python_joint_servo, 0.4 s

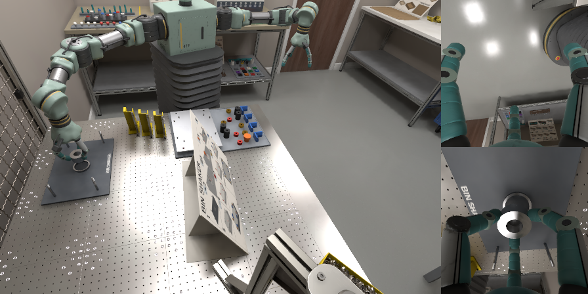R joints 93 71 -103 50 -113 100 -87, 439 -680 84, 0 0 -100, -82 -57 0, 43, tips 0 -30 146, 26 14 146, -25 15 146. L joints 87 74 -68 104 -140 141 -113, 413 448 215, 0 0 -100, 0 -100 0, 142, tips 0 82 147, 71 -41 147, -71 -41 147. Torso joints 328. Base. Camera 1252 -613 767, -59 43 -69, 54 84 6
right.servo_j([1.621, 1.231, -1.793, 0.867, -1.979, 1.746, -1.522])
right.gripper.move(0.043)
right.move_thumb(0.000, -0.030, 0.146)
right.move_index(0.026, 0.014, 0.146)
right.move_middle(-0.025, 0.015, 0.146)
left.servo_j([1.526, 1.285, -1.181, 1.819, -2.447, 2.457, -1.979])
left.gripper.move(0.142)
left.move_thumb(0.000, 0.082, 0.147)
left.move_index(0.071, -0.041, 0.147)
left.move_middle(-0.071, -0.041, 0.147)
torso.move(0.328)
base.move(0.000, 0.000, 0.000)

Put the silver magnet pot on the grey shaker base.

right.servo_j([1.567, 1.223, -1.777, 0.848, -1.945, 1.688, -1.496])
right.gripper.move(0.028)
right.move_thumb(0.000, -0.008, 0.138)
right.move_index(0.000, -0.002, 0.132)
right.move_middle(0.001, 0.000, 0.132)
left.servo_j([1.526, 1.286, -1.181, 1.819, -2.447, 2.457, -1.979])
